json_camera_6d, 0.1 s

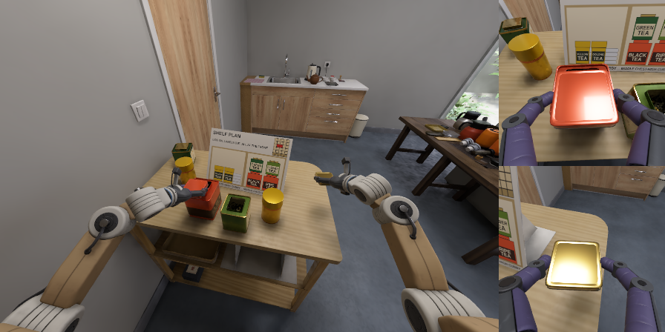R 326 51 685, -1 -5 100, 100 0 1, 65, tips 0 -49 146, 0 32 147. L -217 86 644, 17 -3 99, 98 13 -16, 75, tips 0 48 146, 0 -44 146. Base. Head 0 38. Camera 1495, 0 -79 -62
{"right": {"position": [0.326, 0.051, 0.685], "rotation": [-0.001, -0.999, -0.050, 1.000, -0.002, 0.010], "gripper": 0.065, "thumb": [0.000, -0.049, 0.146], "index": [0.000, 0.032, 0.147]}, "left": {"position": [-0.217, 0.086, 0.644], "rotation": [0.120, -0.991, -0.054, 0.979, 0.127, -0.161], "gripper": 0.075, "thumb": [0.000, 0.048, 0.146], "index": [0.000, -0.044, 0.146]}, "base": [0.000, 0.000, 0.000], "head": [0.001, 0.662]}

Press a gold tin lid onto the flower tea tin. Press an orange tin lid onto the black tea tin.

{"right": {"position": [0.326, 0.051, 0.685], "rotation": [-0.002, -0.999, -0.050, 1.000, -0.002, 0.010], "gripper": 0.050, "thumb": [0.000, -0.017, 0.141], "index": [0.000, -0.009, 0.130]}, "left": {"position": [-0.211, 0.076, 0.668], "rotation": [0.119, -0.991, -0.058, 0.979, 0.127, -0.159], "gripper": 0.061, "thumb": [0.000, 0.016, 0.141], "index": [0.000, -0.001, 0.134]}, "base": [0.000, 0.000, 0.000], "head": [0.001, 0.662]}
